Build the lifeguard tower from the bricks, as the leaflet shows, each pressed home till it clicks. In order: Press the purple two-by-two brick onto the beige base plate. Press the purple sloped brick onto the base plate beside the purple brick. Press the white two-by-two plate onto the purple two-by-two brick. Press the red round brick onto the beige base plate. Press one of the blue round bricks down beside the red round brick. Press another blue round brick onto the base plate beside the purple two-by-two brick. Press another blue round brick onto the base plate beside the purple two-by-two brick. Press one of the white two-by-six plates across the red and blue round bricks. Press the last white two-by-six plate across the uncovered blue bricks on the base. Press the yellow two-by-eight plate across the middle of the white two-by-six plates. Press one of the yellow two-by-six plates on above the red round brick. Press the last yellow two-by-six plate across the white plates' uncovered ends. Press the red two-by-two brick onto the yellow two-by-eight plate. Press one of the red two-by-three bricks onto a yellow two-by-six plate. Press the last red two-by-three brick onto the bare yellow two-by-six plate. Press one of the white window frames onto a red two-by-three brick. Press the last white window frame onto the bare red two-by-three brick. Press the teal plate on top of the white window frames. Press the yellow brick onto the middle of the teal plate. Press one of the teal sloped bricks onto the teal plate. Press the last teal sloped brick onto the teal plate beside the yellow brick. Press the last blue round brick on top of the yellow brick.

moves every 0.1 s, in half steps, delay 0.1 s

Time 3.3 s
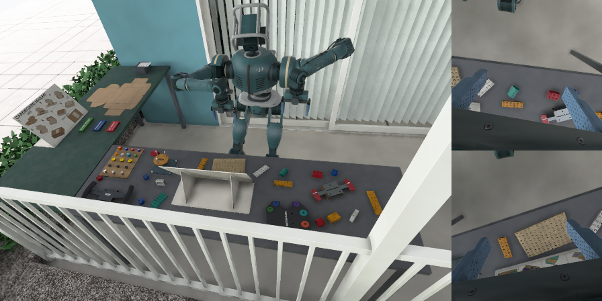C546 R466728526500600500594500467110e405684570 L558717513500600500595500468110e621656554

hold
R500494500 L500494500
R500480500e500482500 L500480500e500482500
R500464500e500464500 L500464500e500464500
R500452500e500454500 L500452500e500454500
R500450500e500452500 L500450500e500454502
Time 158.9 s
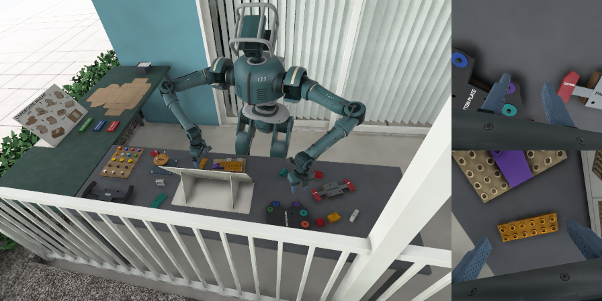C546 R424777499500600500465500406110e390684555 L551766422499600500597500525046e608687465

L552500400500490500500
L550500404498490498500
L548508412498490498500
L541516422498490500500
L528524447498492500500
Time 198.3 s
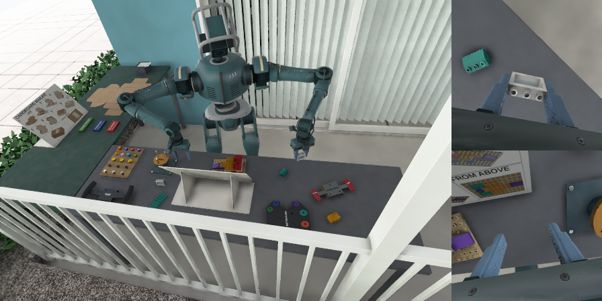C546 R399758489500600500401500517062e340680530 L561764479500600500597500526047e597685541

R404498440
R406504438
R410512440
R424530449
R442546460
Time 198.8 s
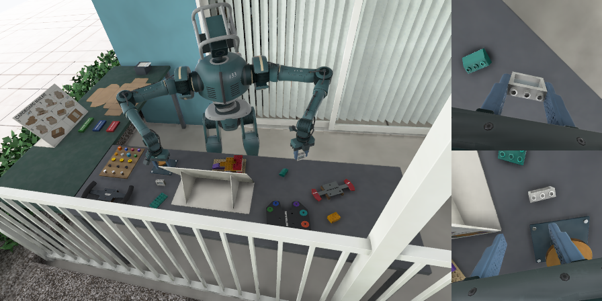C546 R373759474500600501401500517062e337681536 L561764479500600500597500526047e597685541

R467546477e505506482
R486536491e505504486
R498518498e502502494
Re500502498
hold
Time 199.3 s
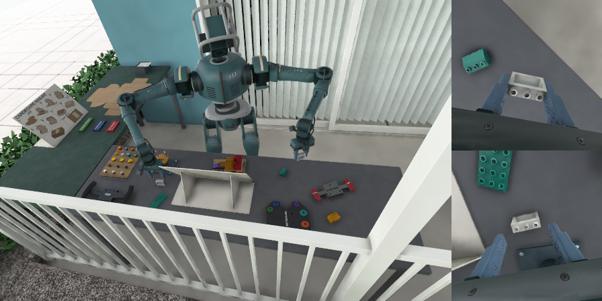C546 R365768469500600501401500517062e339683532 L561764479500600500597500526047e597685541

hold
R502514500
R500530500
R500546500
R500552500498500500489
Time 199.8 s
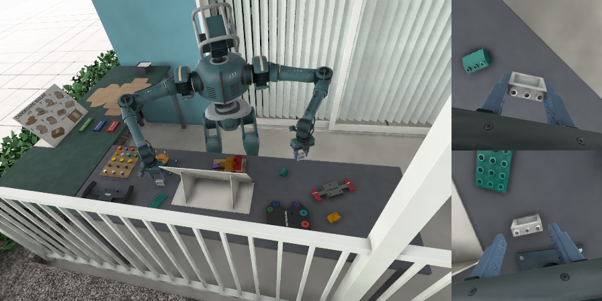C546 R365772468500600500401500517062e339684531 L561764479500600500597500526047e597685541

R500546500
R500532500
R500516500
hold
R500500500
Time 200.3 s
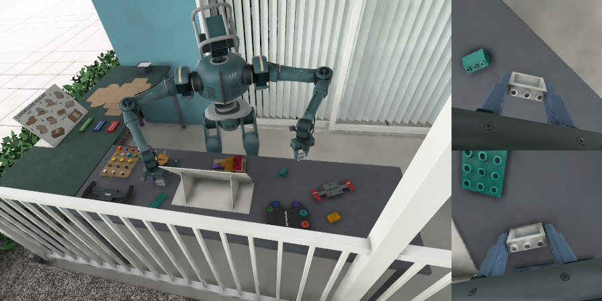C546 R365781468500600500401500517051e341687528 L561764479500600500597500526047e597685541

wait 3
R500500500500500500460
R500500500500500500460
R500500500500500500460
R500500500500500500490
R500494500500500500490
R500486500500500500490
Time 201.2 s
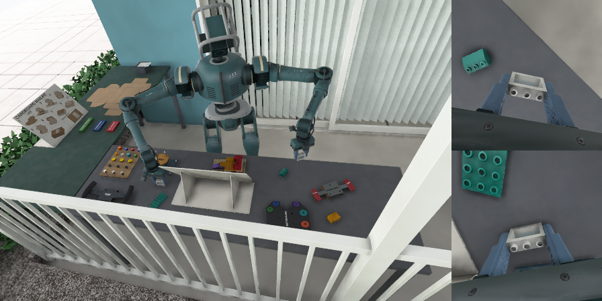C546 R365781468500600500401500517047e341687528 L561764479500600500597500526047e597685541

R500468500
R502450500
R508430502502498500500e489476516
R516410505e491472522
R532408511e491474522
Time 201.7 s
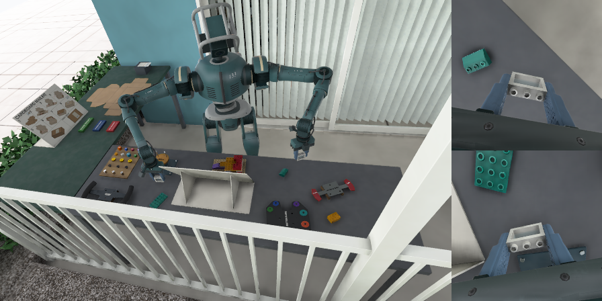C546 R366770469500600500401500516047e339684532 L561764479500600500597500526047e597685541

R553418520e493480516
R575442527500498500500e502484498
R591472532
R599494536
R603504536
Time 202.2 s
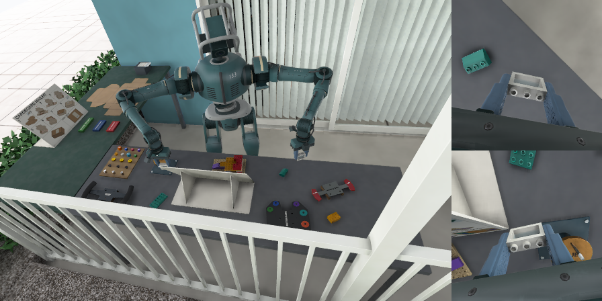C546 R384752475500600500401500515047e339679531 L561764479500600500597500526047e597686542

R601506534
R605506534e532492443
R607508530500498500500e545490432
R607508522e557492424
R606508514e565500425
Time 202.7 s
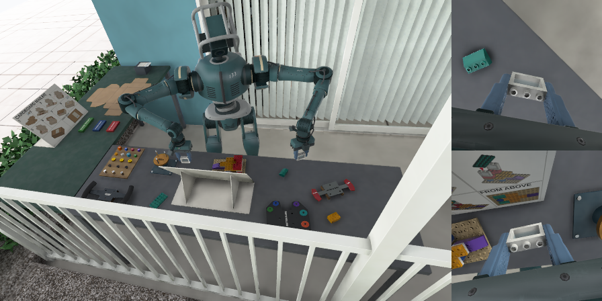C546 R409754483500600500401500515047e347677519 L561764479500600500597500526047e597685541

R608504510e575500425
R606506502e585500427
R608506494500498498500
R609508486
R605506480
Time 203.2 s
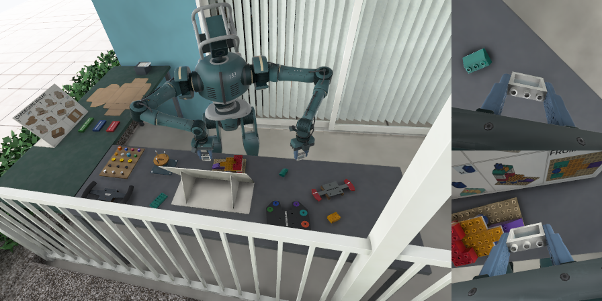C546 R438756485500600500401500514047e368677499 L561764479500600500597500526047e597685541

R607506476
R607506474
R599512474500498500500
R591518476
R569524481
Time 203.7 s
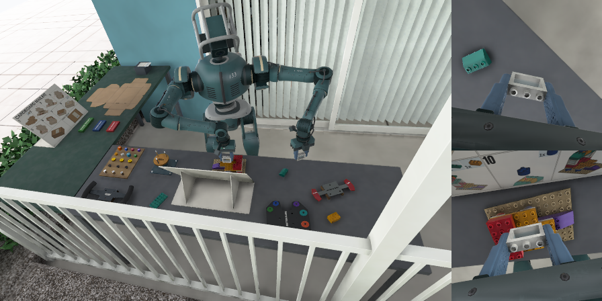C546 R466758479500600501401500513047e394682488 L561764479500600500597500526047e597685541

R536526489
R512520494
R502510498
hold
hold
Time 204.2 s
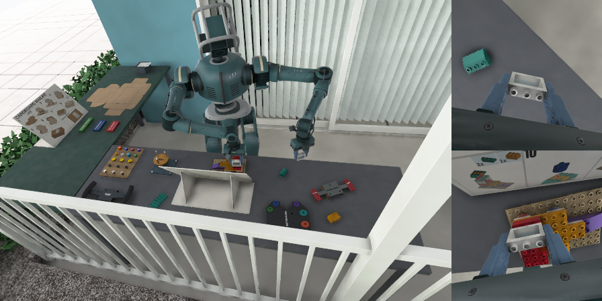C546 R476763476500600500401500513047e404686487 L561764479500600500597500526047e597685541

hold
hold
R500504500
R500508500
R500510500
R500510500
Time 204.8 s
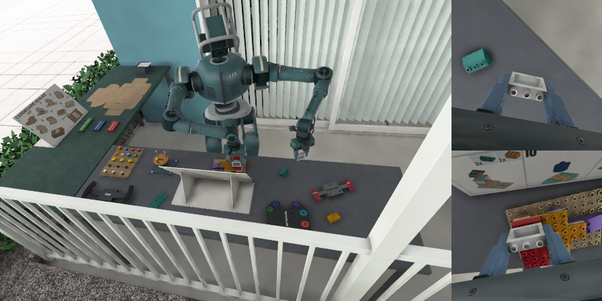C546 R476764476500600500401500513047e405687487 L561764479500600500597500526047e597685541

R500510500
R500508500
R500508500
R498512500
R498516500
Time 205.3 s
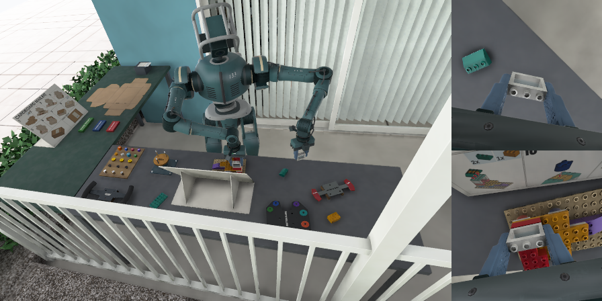C546 R476766476500600500401500513047e405688487 L561764479500600500597500526047e597685541

R498518500
R498520502500500500500e502504500
R498524502
R498526502
R498528502
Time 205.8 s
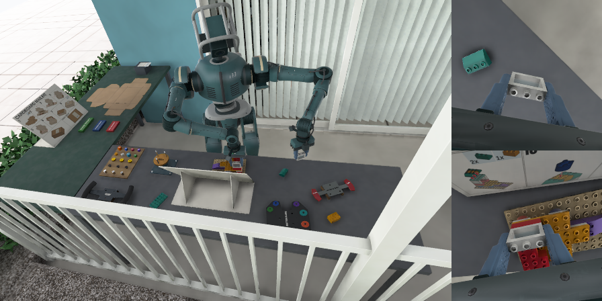C546 R476767476500600500401500513047e405687487 L561764479500600500597500526047e597685541

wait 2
R498516500
R498504500
R500500500
R500500500500500500510
R500500500500500500509
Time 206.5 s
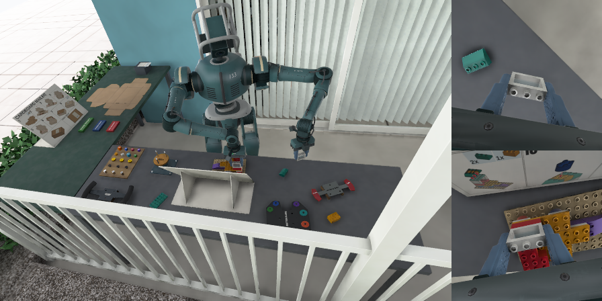C546 R476767476501600500401501513047e405687487 L561764479500600500597500526047e597686542

hold
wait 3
R500498500
R500488500
R500474500 L498500500
R500458500 L488500504500502500500
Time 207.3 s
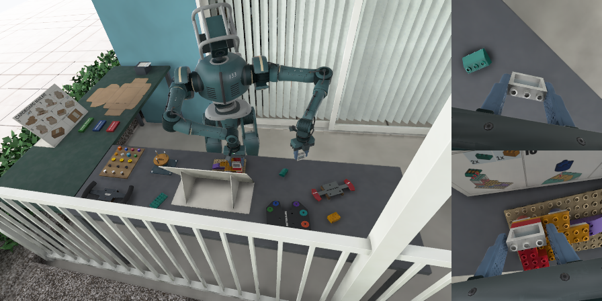C546 R476766476501600500401501513056e405687487 L561764479500600500597500526047e597685542

R498448500500502500500 L472498507500504500500
R494448504 L443496512500508500500
R483456513500504500506 L419494515500510500500
R463458531500508500500 L399492520500512500500
R444456548500508502500 L393492522500514500500e474498445
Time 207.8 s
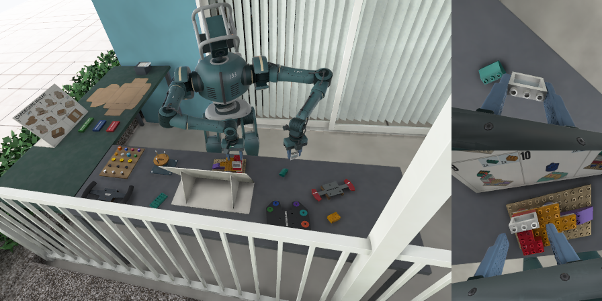C546 R474754478501600500401501514056e401680487 L550763481500600500598500521047e596686538

R432454559500510502500 L389492524502514500500
R425456563500510500500 L389492522502514500500
R421456565502510500500 L389492522500514500500
R421456563502510500500e418464537 L389492522500516502500
R418454559502512500500e416466545 L387492524500516502500e437502423
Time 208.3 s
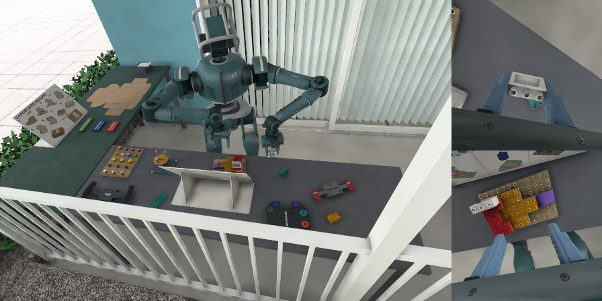C546 R457742492500600499403501523062e382672492 L522761487501600500600499509047e586687521

R412454549500512502500 L389492524500514500500e425502425
R407452530500510502500 L389492522500514500500e417506429
R406454508502510500500 L391494522502514502500e412506436
R405458484502510500500 L399500520502514502500
R407460464502510502500 L409508518500512500500
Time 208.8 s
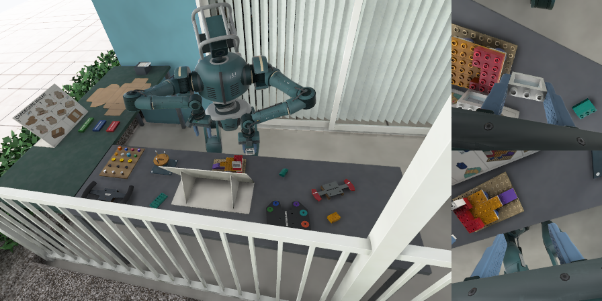C546 R433729502501600499405501533062e358666508 L492759493500600500600500495047e565688502

R414464445502510502500 L439518512500508500500
R421468431500510500500 L472522505500506502500
R423472423500512500500 L492516502
R427474421500512502500
R427474421500510502500
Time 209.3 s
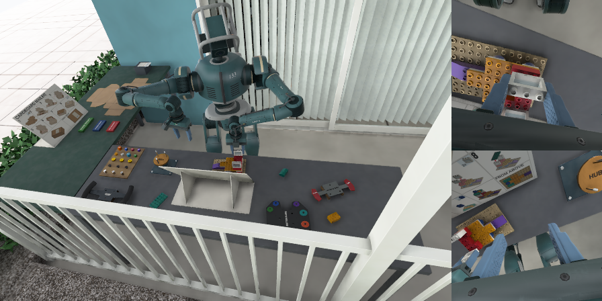C546 R411720488501600500409501542062e344669524 L478763496500600500599500488047e552691496

R427474421500510500500
R427474421500510500500e502492500
R427474421498510502500
R427472421498510502500
R427474421498512502500
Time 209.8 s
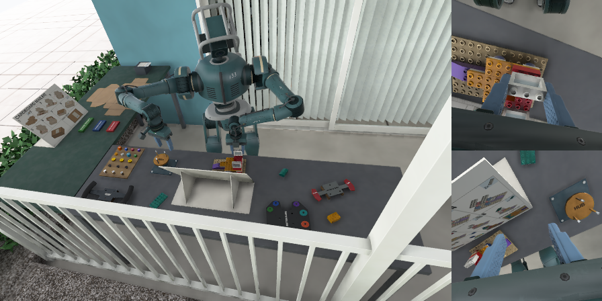C546 R391713467500600500413500550062e344668525 L478763496500600500599500488047e553692496

R429484421500510500500
R429496421500510500500
R437528429498510502500
R448562442498508502500
R464588459
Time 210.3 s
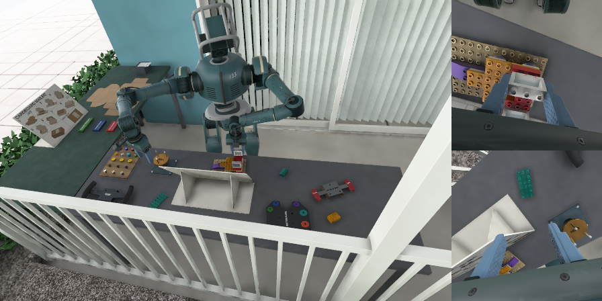C546 R372711447501600500419500558062e349668518 L478763496500600500599500488047e553692496

R477602471
R487610483e502532490
R494612490
R498610496
R500612500
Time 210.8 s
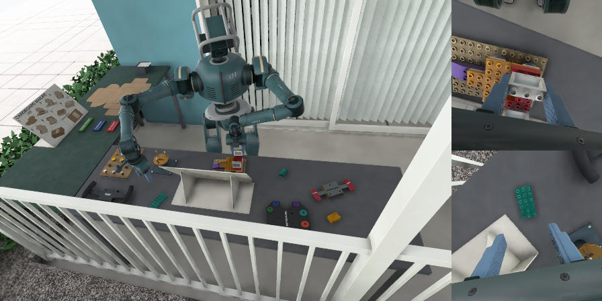C546 R366737440500600500420500559062e351676514 L478763496500600500599500488047e553691496

R502612500
R502608498
R500602498
R500590500
R500564500
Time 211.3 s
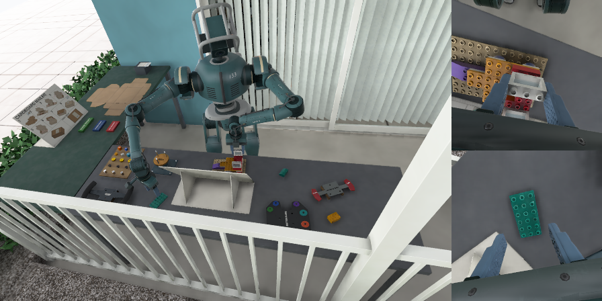C546 R366766440500600500420500559062e353688511 L478763496500600500599500488047e553692496

R500538500
R500516500
hold
hold
hold
